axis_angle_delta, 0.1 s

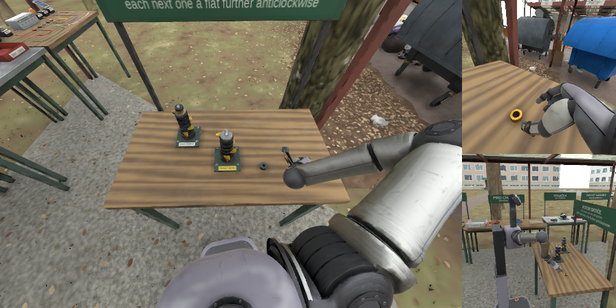R 404 -348 62, 66 -1 -75, -2 -100 0, 27, tips 13 12 105, 13 67 106, 5 36 62, -8 34 56. Base. Head -11 57. Camera 119 -16 627, 54 -10 -83, -19 -98 0

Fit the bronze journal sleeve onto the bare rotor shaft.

position: 0.2 -0.3 -0.5; rotation: 0.16 0.02 -0.99 0.9; gripper: 2.8; thumb: 0.0 -0.1 0.0; index: 0.0 0.1 0.0; middle: 0.0 0.0 0.0; ring: 0.0 0.0 0.0
base: 0.0 0.0 0.0
head: -0.1 -0.1
